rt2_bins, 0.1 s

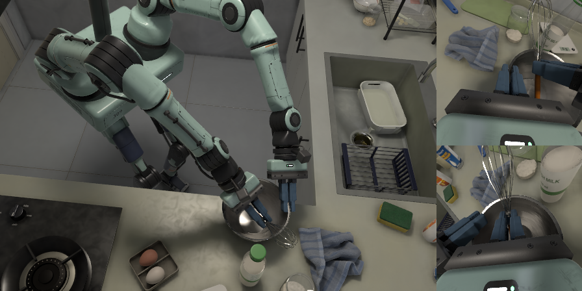R 579 -111 85, 75 5 -66, -15 -96 -24, 11. L 606 -40 85, 58 -60 -55, -69 -72 6, 9. Camera 720 -506 985, -34 45 -82, 76 65 4

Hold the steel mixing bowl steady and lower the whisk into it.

0 128 127 127 128 128 128 255 128 128 128 128 128 128 254
